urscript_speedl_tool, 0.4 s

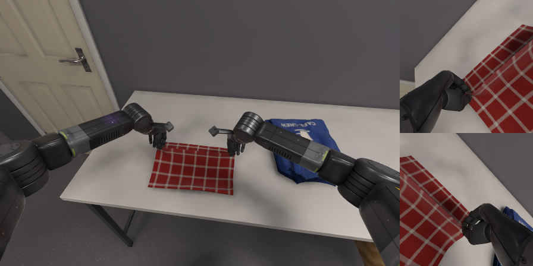R 128 585 465, 0 98 -19, -1 19 98, 0, tips 16 48 121, 21 58 125, 4 56 124, -12 53 122, -28 55 109. L -167 585 506, -5 98 -19, -26 -19 -95, 0, tips 17 -46 122, 22 -55 126, 4 -47 125, -12 -47 122, -28 -49 110. Base. Head -3 45. Camera 1486, 0 71 71, 100 0 0

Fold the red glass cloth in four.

speedl(in_tool([-0.011, 0.084, 0.043, -0.02, 0.00, 0.00]), a=5) # right
rq_move(255) # right
set_thumb([0.000, 0.000, 0.000]) # right
set_index([0.000, 0.000, 0.000]) # right
set_middle([0.000, 0.000, 0.000]) # right
set_ring([0.000, 0.000, 0.000]) # right
set_little([0.000, 0.000, 0.000]) # right
speedl(in_tool([-0.012, -0.085, 0.044, 0.02, -0.01, 0.00]), a=5) # left
rq_move(255) # left
set_thumb([0.000, 0.000, 0.000]) # left
set_index([0.000, 0.000, 0.000]) # left
set_middle([0.000, 0.000, 0.000]) # left
set_ring([0.000, 0.000, 0.000]) # left
set_little([0.000, 0.000, 0.000]) # left
set_base([0.000, 0.000, 0.000])
set_head([0.00, 0.00])
